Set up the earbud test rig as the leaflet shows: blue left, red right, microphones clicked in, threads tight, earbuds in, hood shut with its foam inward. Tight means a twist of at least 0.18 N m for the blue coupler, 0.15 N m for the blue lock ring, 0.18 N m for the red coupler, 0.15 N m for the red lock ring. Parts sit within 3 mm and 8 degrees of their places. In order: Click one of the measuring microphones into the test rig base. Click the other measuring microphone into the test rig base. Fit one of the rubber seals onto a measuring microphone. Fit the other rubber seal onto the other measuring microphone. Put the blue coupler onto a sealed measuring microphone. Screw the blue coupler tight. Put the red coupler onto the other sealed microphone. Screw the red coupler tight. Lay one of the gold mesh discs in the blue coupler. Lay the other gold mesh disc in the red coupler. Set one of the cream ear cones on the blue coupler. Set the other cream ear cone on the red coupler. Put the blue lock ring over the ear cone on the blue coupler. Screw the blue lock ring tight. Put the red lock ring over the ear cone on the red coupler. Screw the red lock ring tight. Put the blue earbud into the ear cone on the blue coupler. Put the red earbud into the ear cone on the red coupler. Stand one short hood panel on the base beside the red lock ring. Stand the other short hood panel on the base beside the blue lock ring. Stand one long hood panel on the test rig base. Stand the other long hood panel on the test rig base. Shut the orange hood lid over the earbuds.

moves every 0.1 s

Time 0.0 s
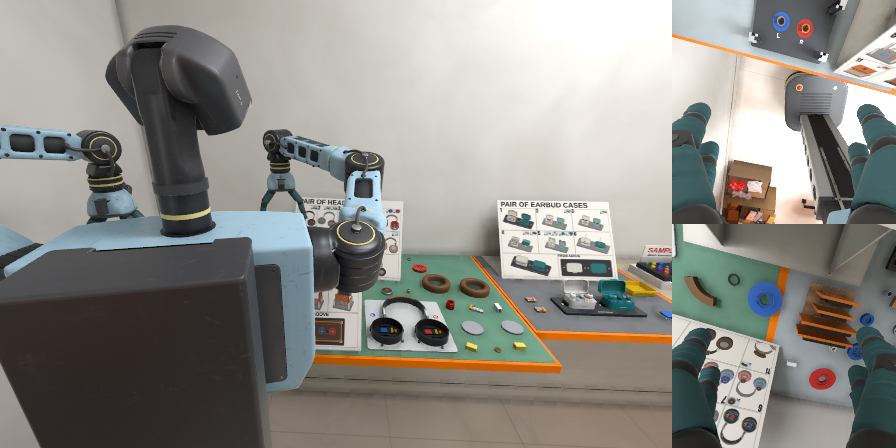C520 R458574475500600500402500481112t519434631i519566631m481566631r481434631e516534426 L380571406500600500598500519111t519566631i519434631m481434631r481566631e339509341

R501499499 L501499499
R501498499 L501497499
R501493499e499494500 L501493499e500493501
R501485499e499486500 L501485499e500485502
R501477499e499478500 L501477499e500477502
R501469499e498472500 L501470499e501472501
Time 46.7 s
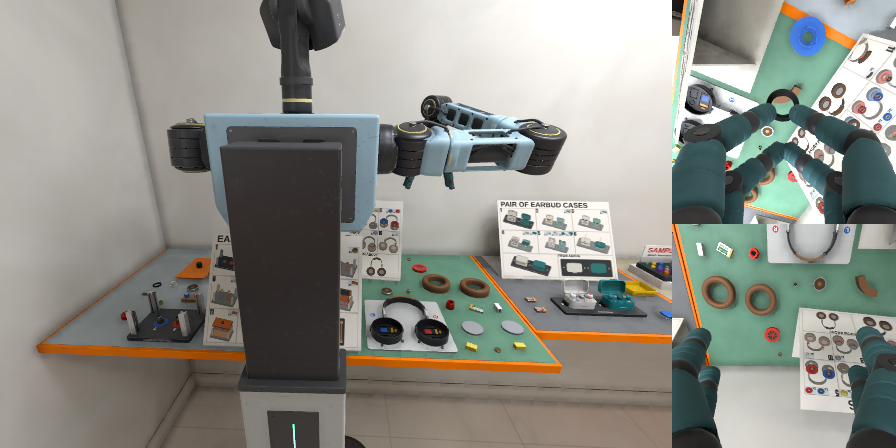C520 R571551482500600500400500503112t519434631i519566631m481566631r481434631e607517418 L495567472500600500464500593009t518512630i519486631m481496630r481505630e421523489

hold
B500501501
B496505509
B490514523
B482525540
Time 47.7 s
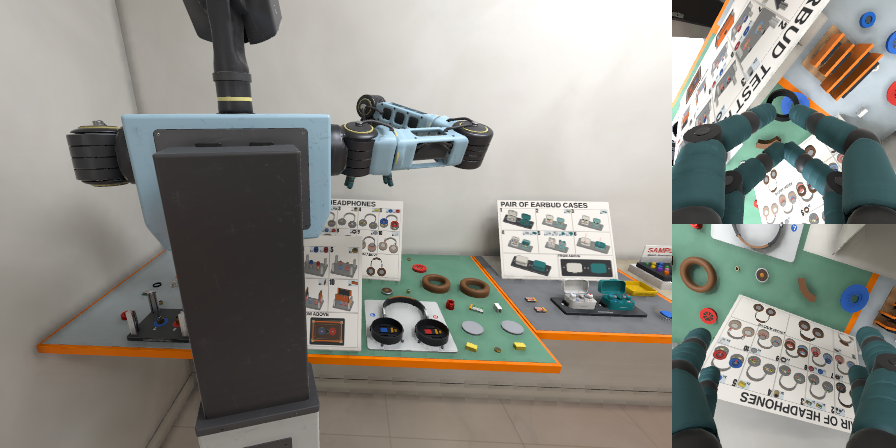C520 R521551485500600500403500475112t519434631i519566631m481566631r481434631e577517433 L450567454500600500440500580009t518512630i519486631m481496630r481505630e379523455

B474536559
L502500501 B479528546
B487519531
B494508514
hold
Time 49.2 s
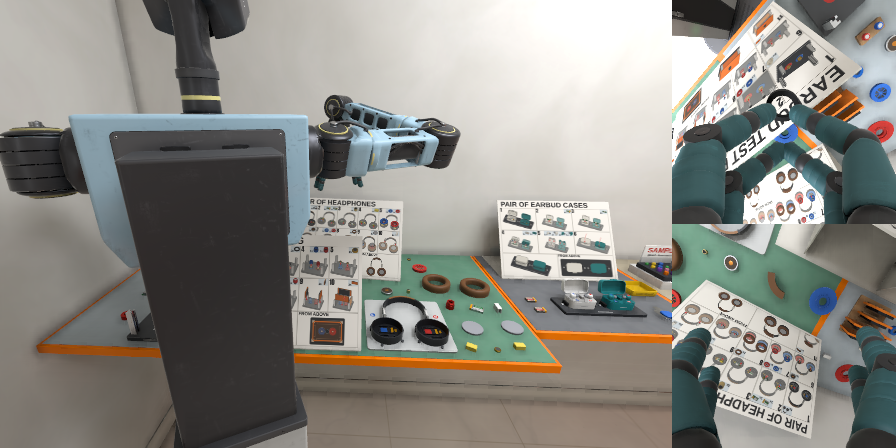C520 R501552483500600500407500464112t519434631i519566631m481566631r481434631e559517437 L435567444500600500431500572009t518512630i519486631m481496630r481505630e360523431

hold
hold
L492497498500499500500
L482495497500498500500
L462499495500496500500
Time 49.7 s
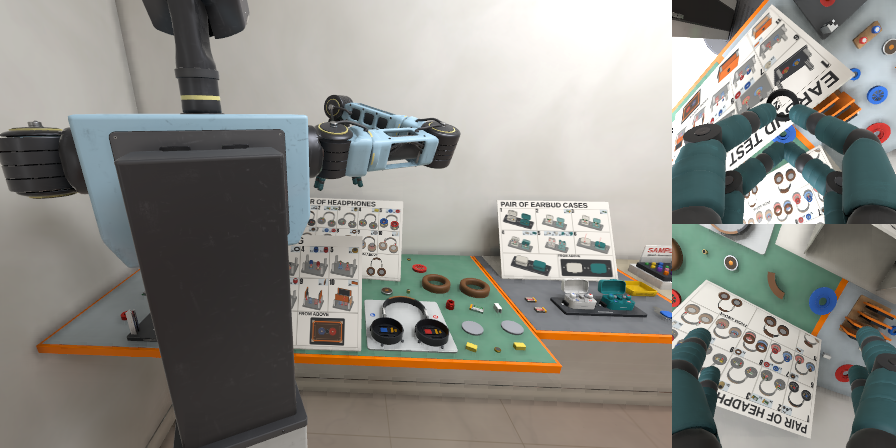C520 R501551483500600500407500464112t519434631i519566631m481566631r481434631e559517437 L432566443500600500430500571009t518512630i519486631m481496630r481505630e358523430

L444506493500494500500
L429513491500492500500
L421516490500491500500
L418517489500491500500
L418518489499491501500
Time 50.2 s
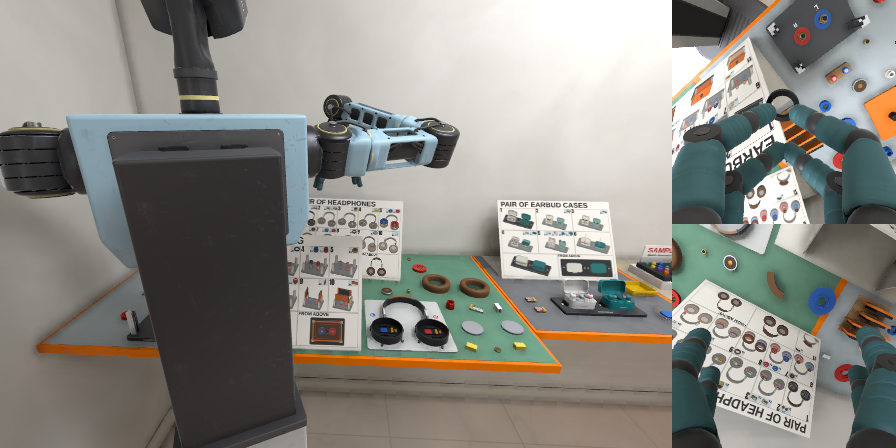C520 R501551483500600500407500464112t519434631i519566631m481566631r481434631e559517437 L404571441501600501423501563009t518512630i519486631m481496630r481505630e336526414

L419520489499490501500
L422524490499490501500
L435533491500492501500
L450543493
L470553495500497501500
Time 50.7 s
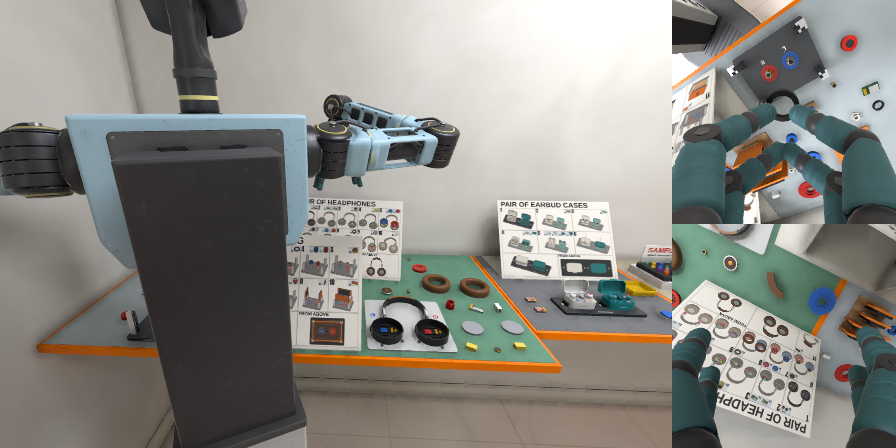C520 R501551482500600500407500464112t519434631i519566631m481566631r481434631e559517437 L378583438501600500416501555009t518512630i519486631m481496630r481505630e321528388

L484559497
L494562498
L498563499
L500563499e506520504
L500563498
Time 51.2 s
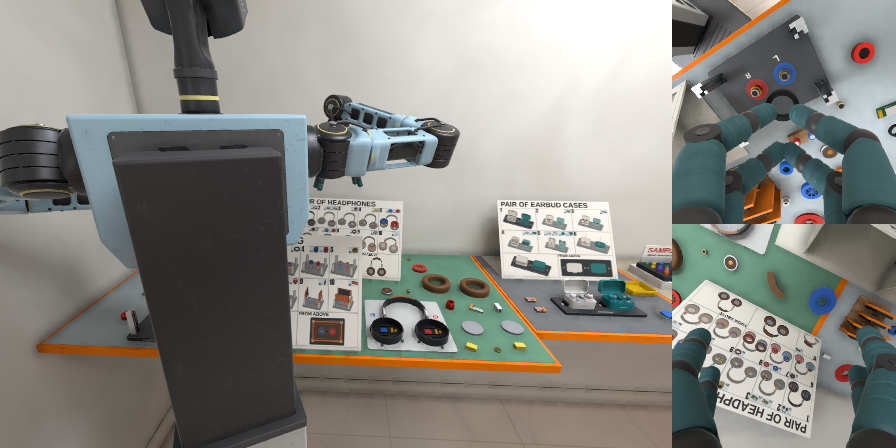C520 R501551483500600500407500464112t519434631i519566631m481566631r481434631e559517437 L375607438501600499416501554009t518511630i519486631m481496630r481505630e322536385

L500563498
L500561498
L500553498
L501542499
L501527499
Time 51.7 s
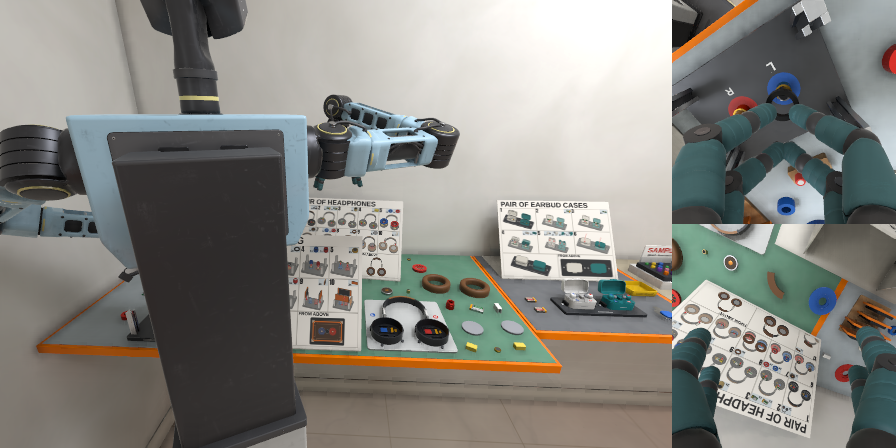C520 R501551483500600500407500464112t519434631i519566631m481566631r481434631e559517437 L375629437500600499416501554009t518511630i519486631m481496630r481505630e325544387

hold
L500505499
hold
hold
hold
L499501499501500499500
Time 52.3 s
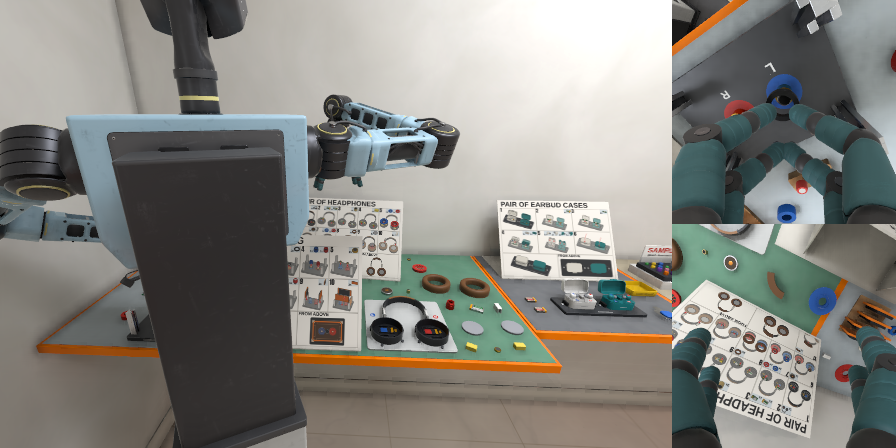C520 R501551483500600500407500464112t519434631i519566631m481566631r481434631e559517437 L375631437500600500416500554009t518512630i519486631m481496630r481505630e326546387

L498503499502500497500
L498505499
L498506499
L499508499
L500511499
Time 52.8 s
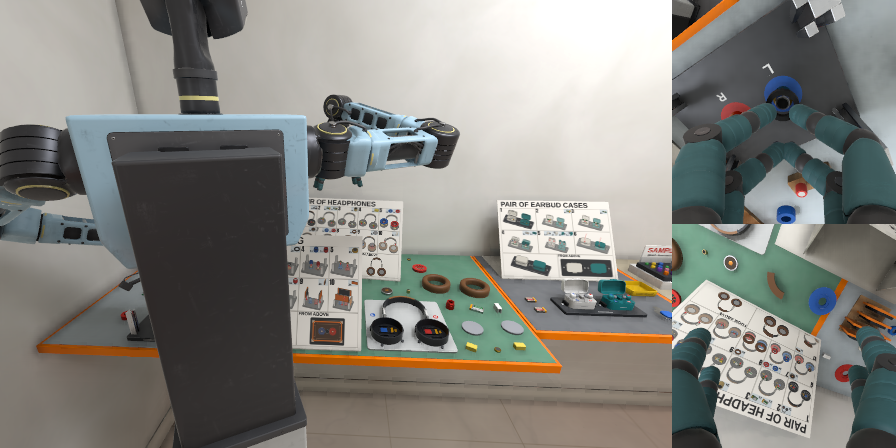C520 R501551482500600500407500464112t519434631i519566631m481566631r481434631e559517437 L375633438503600501416502554009t518512630i519486631m481496630r481505630e326546386

L500514499
L500514499
L500510499500501500500
hold
hold
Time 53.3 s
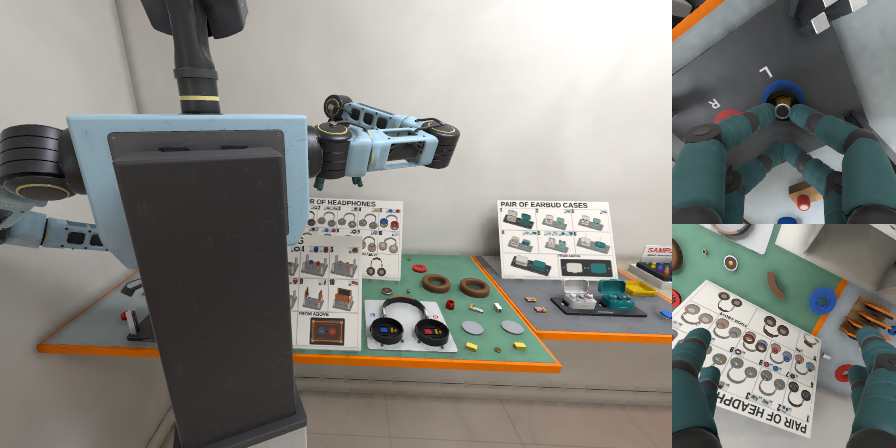C520 R501551482500600500407500464112t519434631i519566631m481566631r481434631e559517437 L375637438503600501416502555009t518512630i519486631m481496630r481505630e327548386

hold
L499501499t500479489i500534479m500531477r500468477
Lt500486493i500525486m500521485r500478485
Lt500500499i500507496m500500497r500500497
Lt500510501i500493500m500484501r500516501
Lt500512502i500490501m500482502r500518502
Lt500511502i500488501r500515502
Lt500505501i500493501
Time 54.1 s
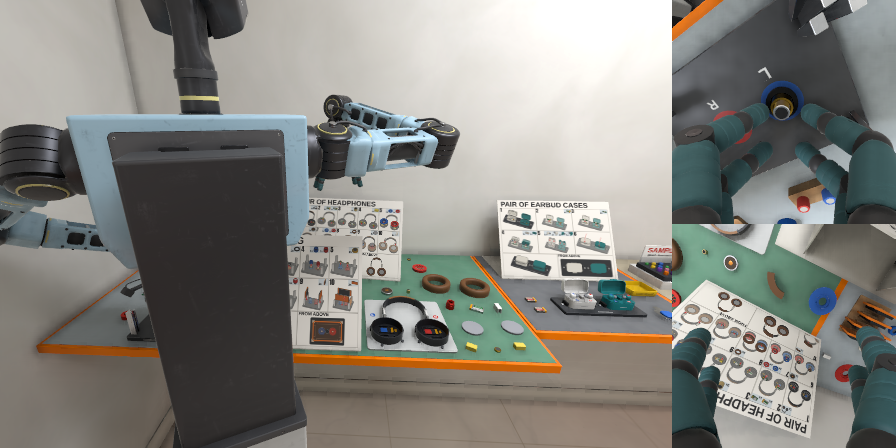C520 R501551483500600500407500464112t519434631i519566631m481566631r481434631e559517437 L375638438503600501416502555027t518522631i519479631m481480631r481520631e327548386

Lt500501500i500498500
Lm500499500
hold
L500498499
L500490499
L500479499
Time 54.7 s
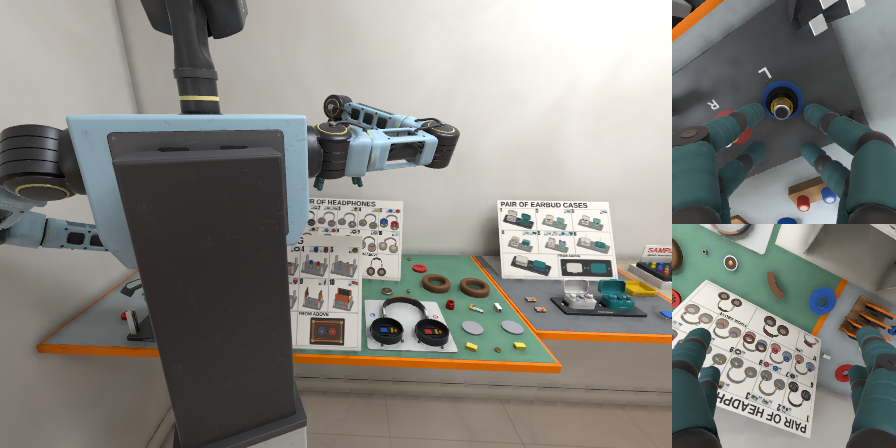C520 R501551483500600500407500464112t519434631i519566631m481566631r481434631e559517437 L375637438503600501416502555031t518523631i519476631m481477631r481523631e327548386

L500462499e491482497
L498449501500499500500
L491446511501494500500
L483452523501488499500
L473472538503478499500
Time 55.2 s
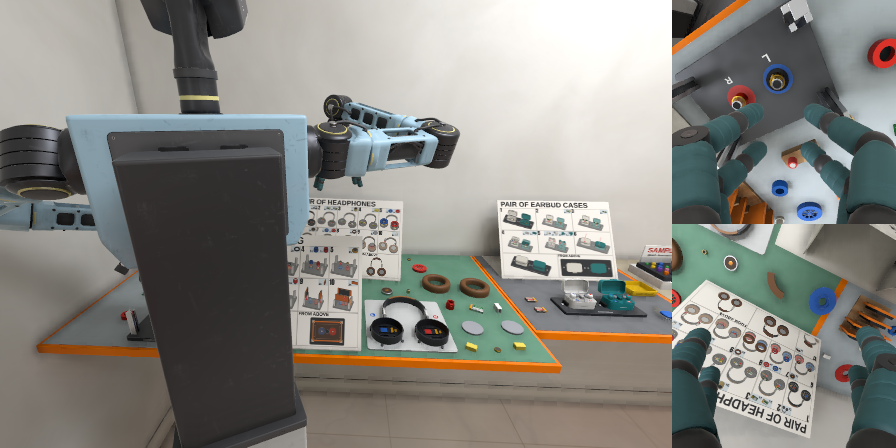C520 R501551482500600500407500464112t519434631i519566631m481566631r481434631e559517437 L373620440503600502414501550031t518523631i519476631m481477631r481523631e323540384

L465492549504470498500
L460508556505464499500
L457515559506462499500
L456518561507462500500
L456519561507462501500e518511531
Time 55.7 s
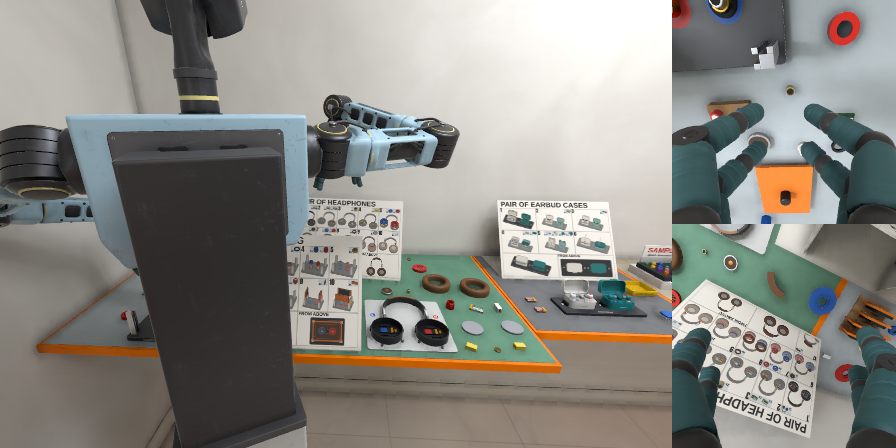C520 R501551483500600500407500464112t519434631i519566631m481566631r481434631e559517437 L358621462502600509400502508031t518523631i519476631m481477631r481523631e326542391

L456520562507462502500
L456520561507463503500
L459518558507465503500
L464517551506469503500
L474517537505477503500
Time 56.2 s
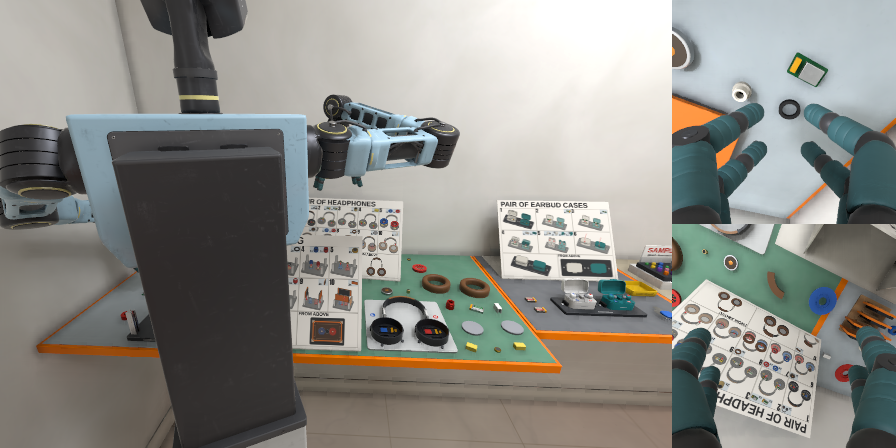C520 R501551483500600500407500464112t519434631i519566631m481566631r481434631e559517437 L341628486494599515408501460030t518523631i519476631m481477631r481523631e337547406

L483517522503485503500
L492513510
L496508503
hold
hold
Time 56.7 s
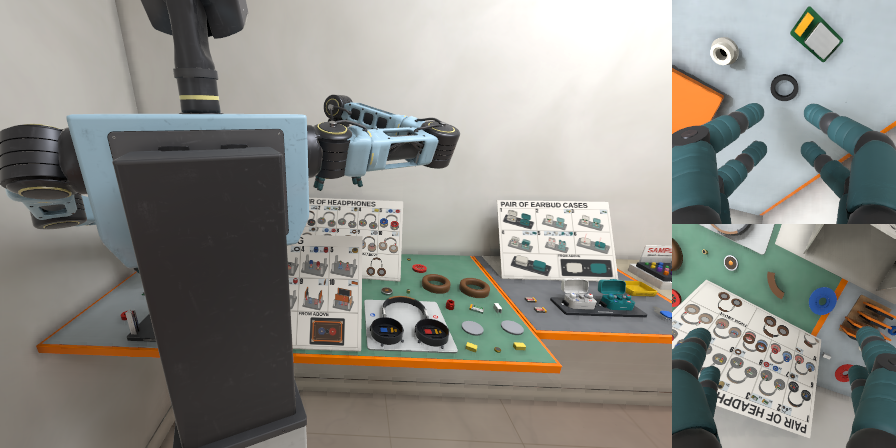C520 R501551483500600500407500464112t519434631i519566631m481566631r481434631e559517437 L337633492490598516414500449031t518523631i519476631m481477631r481523631e344549412

L500500499501500500500
hold
hold
hold
L500507498
L500515498
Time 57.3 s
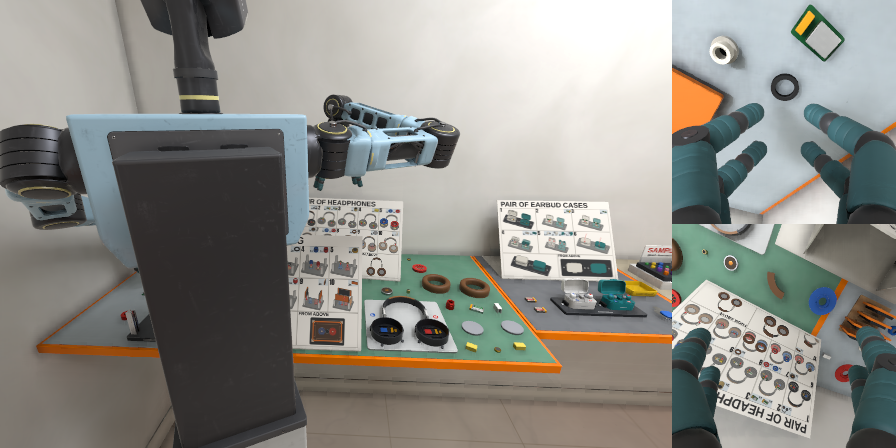C520 R501551483500600500407500464112t519434631i519566631m481566631r481434631e559517437 L337634492490598517414500449031t518523631i519476631m481477631r481523631e344549412

L500522498
L500523498
L500517498
hold
hold
